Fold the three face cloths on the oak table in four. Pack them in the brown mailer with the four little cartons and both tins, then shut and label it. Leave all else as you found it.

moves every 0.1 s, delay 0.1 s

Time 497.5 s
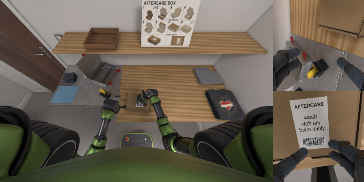C560 R515705335500600503600501491038t500472645i512527646m488527647e556655249 L462684331502569573499573431067t500542645i512458646m488459647e439651221 E500560

R535470497506497502500t500495500i500506500m500505500
R539472496507497502500i500504500
R543475495507497501500t500494500i500506500m500506500
R547477494507498501500t500496500i500503500m500504500
R552480493506498501500t500494500i500506500m500506500
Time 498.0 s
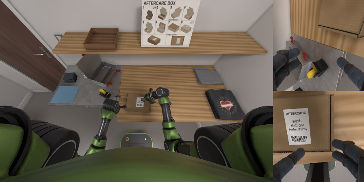C560 R531692334496599512600505496052t500465645i512534647m488534647e556655241 L462684331502569572499572431067t500542645i512458646m488459647e439651221 E500560

R556482492506497501500t500497500i500504500m500504500
R561486492507497501500t500494500i500506500m500506500
R563489492507497501500t500496500m500504500
R557494493506498501500t500495500i500505500m500505500
R545497494504498501500
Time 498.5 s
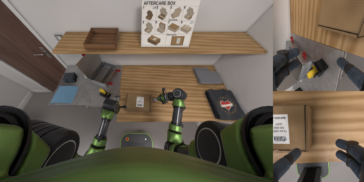C560 R557686332492597523600508501065t500458645i512540647m488540647e554655240 L462684331502569573499573431067t500542645i512458646m488459647e439651221 E500560

R528499496502499500500
hold
hold
hold
hold
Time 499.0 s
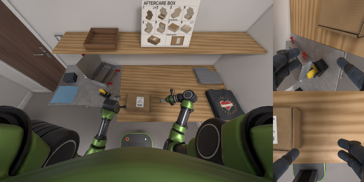C560 R566685331491596525600508502070t500456645i512543647m488543647e554655241 L462684331502569572499573431067t500542645i512458646m488459647e439651221 E500560

hold
hold
hold
hold
hold
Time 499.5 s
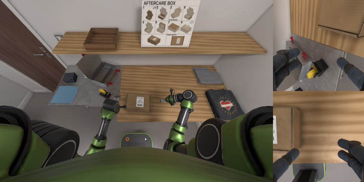C560 R566685331492596525600508502070t500456645i512543647m488543647e554655241 L462684331502569572499573431067t500542645i512458646m488459647e439651221 E500560

hold
hold
hold
hold
hold
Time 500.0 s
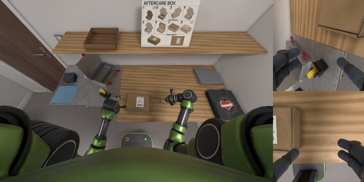C560 R566685331492596525600508502070t500456645i512543647m488543647e554655241 L462684331502569572499573431067t500542645i512458646m488459647e439651221 E500560

done
